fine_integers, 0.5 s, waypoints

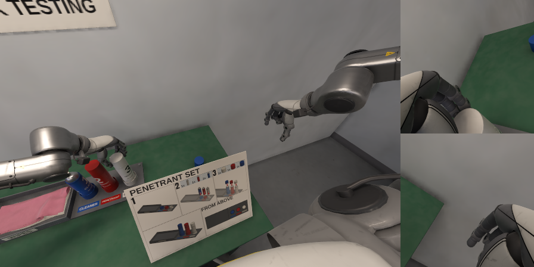R 394 -430 322, 0 0 -100, 99 -12 0, 48, tips 11 7 134, 16 95 136, 7 47 80, -11 43 71. L 597 156 183, 0 0 -100, -70 72 0, 43, tips 14 -20 134, 25 -80 136, 6 -78 135, -11 -73 131. Base. Head -22 44. Camera 131 -32 683, 67 -27 -70, -37 -93 0
39439,-42983,32170,23498,20801,13,4802,1138,676,13417,1623,9465,13550,702,4731,8001,-1051,4298,7100,59699,15594,18317,-11821,29100,-50,4309,1353,-1986,13405,2491,-8010,13561,609,-7818,13543,-1087,-7283,13113,0,0,0,-3827,7679

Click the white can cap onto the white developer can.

39436,-42981,32158,23493,20800,21,4759,1153,733,13411,1624,9469,13549,700,4727,8005,-1053,4296,7108,59680,15592,17653,-11819,29096,-49,4745,1351,-1871,13401,2511,-8286,13577,612,-8070,13565,-1087,-7548,13116,4,2,-1,-3819,7678
